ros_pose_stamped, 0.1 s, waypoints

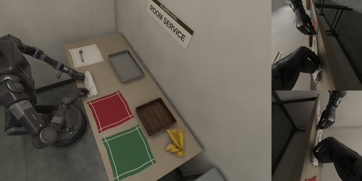R 389 -152 819, 77 -1 -64, 18 97 19, 0, tips 18 50 121, 24 58 126, 4 49 122, -13 49 122, -28 52 109. L 404 44 816, 77 -1 -64, -14 97 -18, 0, tips 14 -48 121, 21 -56 125, 4 -56 124, -12 -51 121, -28 -54 109. Base. Camera 403 -901 1875, 31 47 -82, 89 -45 8
right_pose: {position: {x: 0.3888, y: -0.1516, z: 0.8189}, orientation: {x: 0.122, y: 0.898, z: 0.052, w: 0.419}}
right_gripper: {position: 0.0000}
right_thumb: {thumb_x: 0.0178, thumb_y: 0.0500, thumb_z: 0.1207}
right_index: {index_x: 0.0245, index_y: 0.0582, index_z: 0.1261}
right_middle: {middle_x: 0.0041, middle_y: 0.0493, middle_z: 0.1220}
right_ring: {ring_x: -0.0125, ring_y: 0.0494, ring_z: 0.1217}
right_little: {little_x: -0.0279, little_y: 0.0520, little_z: 0.1094}
left_pose: {position: {x: 0.4038, y: 0.0442, z: 0.8163}, orientation: {x: -0.105, y: 0.900, z: -0.052, w: 0.419}}
left_gripper: {position: 0.0000}
left_thumb: {thumb_x: 0.0143, thumb_y: -0.0478, thumb_z: 0.1209}
left_index: {index_x: 0.0214, index_y: -0.0557, index_z: 0.1246}
left_middle: {middle_x: 0.0038, middle_y: -0.0556, middle_z: 0.1245}
left_ring: {ring_x: -0.0123, ring_y: -0.0514, ring_z: 0.1214}
left_little: {little_x: -0.0277, little_y: -0.0538, little_z: 0.1094}
base: {forward: 0.0000, left: 0.0000, turn_left: 0.000}

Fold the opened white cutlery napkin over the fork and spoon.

right_pose: {position: {x: 0.3893, y: -0.1512, z: 0.8186}, orientation: {x: 0.122, y: 0.901, z: 0.051, w: 0.413}}
right_thumb: {thumb_x: 0.0153, thumb_y: 0.0380, thumb_z: 0.1236}
right_index: {index_x: 0.0208, index_y: 0.0571, index_z: 0.1247}
right_middle: {middle_x: 0.0039, middle_y: 0.0583, middle_z: 0.1250}
right_ring: {ring_x: -0.0125, ring_y: 0.0585, ring_z: 0.1217}
right_little: {little_x: -0.0274, little_y: 0.0588, little_z: 0.1094}
left_pose: {position: {x: 0.4041, y: 0.0445, z: 0.8169}, orientation: {x: -0.105, y: 0.902, z: -0.052, w: 0.415}}
left_thumb: {thumb_x: 0.0150, thumb_y: -0.0384, thumb_z: 0.1235}
left_index: {index_x: 0.0210, index_y: -0.0575, index_z: 0.1248}
left_middle: {middle_x: 0.0038, middle_y: -0.0587, middle_z: 0.1246}
left_ring: {ring_x: -0.0123, ring_y: -0.0595, ring_z: 0.1214}
left_little: {little_x: -0.0277, little_y: -0.0598, little_z: 0.1094}
base: {forward: -0.0002, left: 0.0005, turn_left: 0.000}
